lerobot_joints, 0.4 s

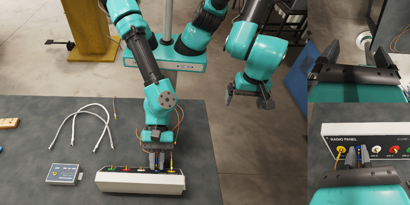R joints -22 60 77 71 -25 94, 792 46 65, 81 9 -58, 20 -97 14, 15. L joints -2 26 112 -28 46 22, 566 314 149, 0 0 -100, 0 -100 0, 94. Camera 1048 82 633, -67 -10 -74, -14 99 -1
{"right_j1.pos": -21.5, "right_j2.pos": 60.4, "right_j3.pos": 77.2, "right_j4.pos": 71.4, "right_j5.pos": -25.4, "right_j6.pos": 94.4, "right_grip.pos": 16, "left_j1.pos": -1.5, "left_j2.pos": 26.1, "left_j3.pos": 112.2, "left_j4.pos": -28.5, "left_j5.pos": 46.0, "left_j6.pos": 22.3, "left_grip.pos": 100}

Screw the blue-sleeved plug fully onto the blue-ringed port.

{"right_j1.pos": -21.5, "right_j2.pos": 60.4, "right_j3.pos": 77.4, "right_j4.pos": 70.6, "right_j5.pos": -25.2, "right_j6.pos": 46.5, "right_grip.pos": 16, "left_j1.pos": -1.5, "left_j2.pos": 26.1, "left_j3.pos": 112.2, "left_j4.pos": -28.5, "left_j5.pos": 46.0, "left_j6.pos": 22.2, "left_grip.pos": 100}
